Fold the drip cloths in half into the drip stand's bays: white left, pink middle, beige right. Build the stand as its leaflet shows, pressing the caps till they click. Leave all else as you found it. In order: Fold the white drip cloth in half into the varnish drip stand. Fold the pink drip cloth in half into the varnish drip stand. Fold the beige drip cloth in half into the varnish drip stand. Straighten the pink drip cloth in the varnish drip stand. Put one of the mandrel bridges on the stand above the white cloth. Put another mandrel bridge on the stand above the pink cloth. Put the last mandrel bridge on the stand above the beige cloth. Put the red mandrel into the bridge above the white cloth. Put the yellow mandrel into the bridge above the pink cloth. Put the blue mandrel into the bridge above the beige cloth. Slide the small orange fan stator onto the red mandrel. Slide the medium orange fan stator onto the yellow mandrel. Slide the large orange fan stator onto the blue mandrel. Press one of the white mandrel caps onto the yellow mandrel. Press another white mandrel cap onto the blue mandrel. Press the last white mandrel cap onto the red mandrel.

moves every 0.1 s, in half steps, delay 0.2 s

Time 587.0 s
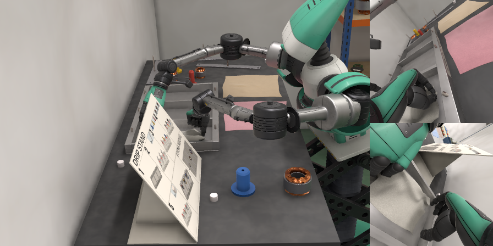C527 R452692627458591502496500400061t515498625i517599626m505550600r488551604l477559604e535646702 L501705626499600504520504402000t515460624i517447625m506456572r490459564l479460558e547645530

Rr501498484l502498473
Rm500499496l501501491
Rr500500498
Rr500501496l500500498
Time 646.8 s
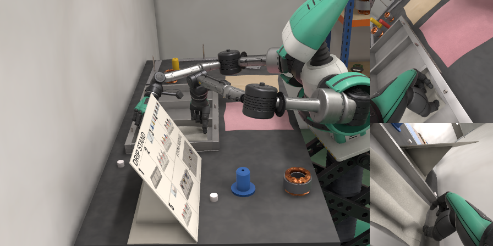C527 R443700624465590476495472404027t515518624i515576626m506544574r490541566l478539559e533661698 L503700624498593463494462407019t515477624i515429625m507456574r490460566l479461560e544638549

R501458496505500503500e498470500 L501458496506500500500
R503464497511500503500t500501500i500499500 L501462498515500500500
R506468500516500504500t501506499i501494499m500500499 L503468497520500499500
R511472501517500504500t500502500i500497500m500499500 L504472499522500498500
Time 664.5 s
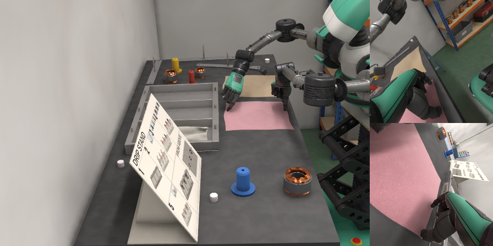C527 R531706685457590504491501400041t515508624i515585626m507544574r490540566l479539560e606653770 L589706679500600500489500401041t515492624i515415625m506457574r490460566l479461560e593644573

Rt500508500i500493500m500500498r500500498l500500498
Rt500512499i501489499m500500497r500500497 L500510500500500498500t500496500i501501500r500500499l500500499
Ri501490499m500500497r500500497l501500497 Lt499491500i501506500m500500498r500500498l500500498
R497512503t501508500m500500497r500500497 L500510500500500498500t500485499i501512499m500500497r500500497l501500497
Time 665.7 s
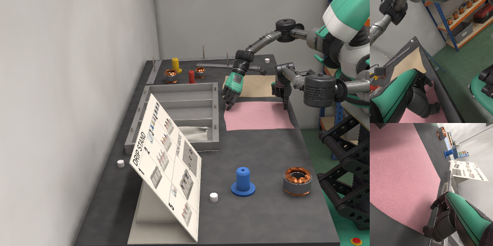C527 R530706685456590504491500400030t514517624i514579625m507544568r490541561l479540555e606653770 L590706679501600501489501401029t515483624i515422626m506457567r491460560l479460554e593644572

Rm500500502r500500502 Li500502500m500501503l500500502
Rl500500501 Lt500498500m500501503r500500502l500500502
Ri501499500 Lt500499500i500501500m500500502r500500502
Rt501497501i500501501m500500502r500499501l500500502 Lt500502500i500499500m500500503r500500502l500500502
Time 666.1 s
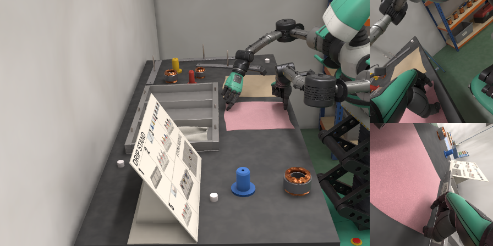C527 R530706685456590504491500400030t514516624i514579625m507544571r490541564l478539557e606653770 L590706679500600501489501401029t515483624i515422626m506457570r490459562l478460557e593644572

Rt501495501i500503501r500500502 L498508499t500505500i500496500m500500503r500501503
Rt501494500i500504500m499500502 Lt500507500i500495500m500500503r500501503l500500502
Rt502493500i501505500r500500501 Li500495500r500500502
Rt502493500i501506500m500500501 Lt500509501i500494500r500500501
Lt500509501i500493500l501501501
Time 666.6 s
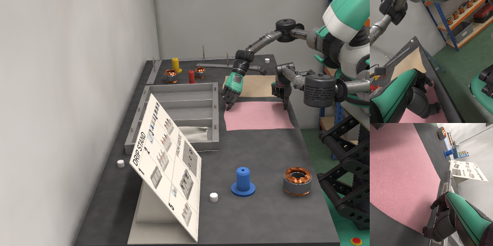C527 R530706685456590504491500400032t513514624i514579625m506544574r490541565l478539559e606653770 L590706679500600501489501401030t515484624i515421626m506457574r490460565l478460559e593644572

Rt503495500i501506500 Lt500510500
Ri501507500 Lt500511500i500496500
R498512500t503495501 Lt500511500
Ri501507500 L497510497t500512500i500499500
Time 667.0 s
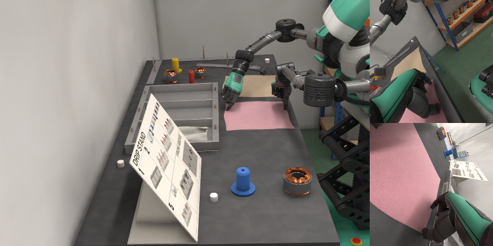C527 R530706686456590504491500400036t514511624i515581625m506544574r490540566l478539559e606653770 L590706680500600501489501401034t515485624i515415626m506457574r490460566l479461560e593644573

R498514500
Rt502503500i500496500 Lt500503500i500504500
Rt502511499i501488500m500500498r500500498l501500499 Lt500494500i500507500m500500499r500500499l500500499
Rt502519498i501480499m500500497r500500497l501500497 Lt501486498i501514499m500500497r500500497l500500497
Rt503522497i502477497m500500497 Lt502479497i502521498l501500497
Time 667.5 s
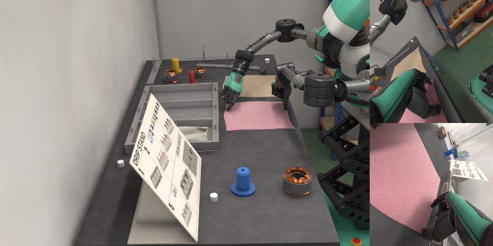C527 R530706685456590504491501400038t514511624i515584625m506544574r490540566l478539559e606653770 L590706680500600501489501401035t515486624i515415626m506457574r490460566l479461560e593644573

Rt503519497i503478497m500500497r500500497l501500497 Lt501479496i502520497m500500497r500500497l501499497
Rt502510498i502486497m500500497r499500497 Lt501485497m500500497r500500497l501499497
Rt501503500i501493499r499500498l500500499 Lt500495499i501510498r500500498l500500499
Rt499493502i500499500m500500501r500500502l500500501 Lt499506502i500502500m500500501r500500501l501500501
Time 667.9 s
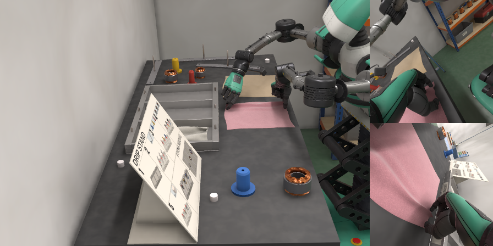C527 R530706685456590504491500400009t515532622i516568624m506544570r491540562l479539556e606653770 L589706679500600502490502401009t516467621i516429624m506457570r490460563l479460556e593644572

Rt499486502i500506501m500499504r500500504l500500504 Lt499515503i499495501m500500505r500499504l501501503
Rt500484503i500509502m500500505r500500504 Lt499517503i499493501m500500505l500501503
Rt500484502i500510501m500500502l500500502 Lt499515502i499493501m500500502r500500502l500500502
Rt501487502i500510502m500501502r500500502l500500501 L500508498t499515502i499492501m500500501r500500501l500500502
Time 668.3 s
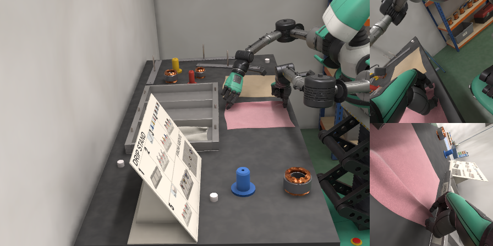C527 R530706685456590504491500400010t515530622i515568624m507543571r490540563l479539557e606653770 L589706679501600502490502401012t516470622i516430624m506457571r490460563l479461557e593644572

Rt502488501i500511501r500500501 Lt500515502i499492502r500500501
Rt503490501i500511502l500500501 Lt500515501i499492501l500500501
Ri500512501 Lt501515501
Ri500512501 Lt501513501i500492501
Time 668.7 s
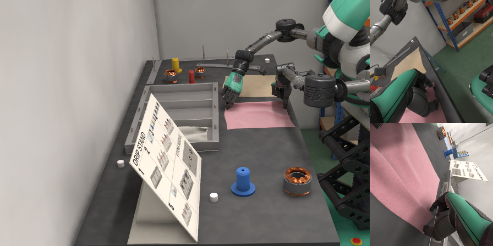C527 R530706686456590504491500400026t513517624i515572625m507544574r490540566l479539559e606653770 L590706679500600502489502401022t515478624i515426625m506457574r490460566l479461559e593644572

Rt503496500i500513501 Lt501512501
Rt504497500
Rt502501500i500501500 Lt500499500i500503499
Rt502510499i501492499m500500499r500500499l500500499 Lt501491499i501509498m500500498r500500498l500500498
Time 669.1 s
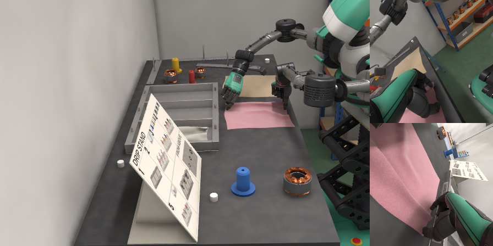C527 R530706686456590504491500400031t514514624i515576625m507544574r490540566l478539560e606653770 L590705679500600501489501401029t515484624i515424626m506457574r490460566l479461560e593644572

Rt502518497i502484497m500500497r500500497l501500497 L497508497t501484498i501515497m500500497r500500497
Rt503523496i503479496 L498508499t502479496i502519496m500500497l501500497
Rt503519496i503480496m500500497r500500497l501501497 Lt502479495i502515496m500500497r500500497
Rt502512498i503484497m500500497r500500497 Lt501483496i501508498m500500497r500500497l501499497
R500514508i502487497m500500497r500500497l500500498 L501506504t501492499i500503500m500500497r500500497
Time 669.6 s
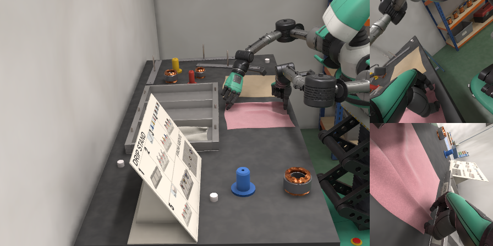C527 R530706684456590504491500400008t515532622i515566624m507544571r490540563l479539557e606653770 L589706678500600501490501401010t515474623i517441622m506457571r490460563l479461557e593644572

Rt500500501i501492499m500500497r500500497l500500498 L500504502t500500501i499498502m500500497r500500497l500500498
Rt499497502i500494500m500500497r500500497l500500498 L500506502t500502502i499496502m500500497r500500497l500500498
Rt499495502i500497500m500500497l500501498 L499508502t500503502i499496502
R498516507t499496502i500498500m500500497r500501498l500501498 Li499496502m500499499r499499499l500499499
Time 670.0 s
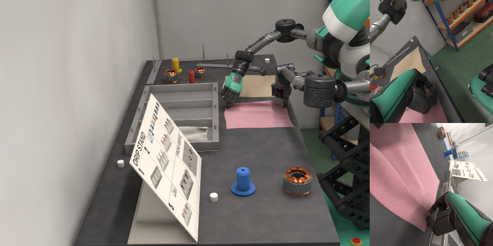C527 R530706685456590503491500400000t516539621i516561624m507544567r490540560l479540554e606653770 L589706679500600501490501401000t516464621i517444622m506457567r490460560l479460554e593644572

Rt499497501i500498500m500501499r500502500l500501500 L498510500t500504502i499496502m500499501r499498500l500499500
Rt500497501i500499500m500500501l500500501 Li499495502r500499501l500500501
Rt500494501i500502500m499501504r500500502l501498502 Lt500506502i499493502m500499503r500500503l501501502
Rt500492502i500505501m499499504r500499506l500499503 L498510500t500509502i499490502m500500504r500500504l501501506
Rt500491502i500506501m500499508r499500505l501498504 Li498489502r500501503l500501505
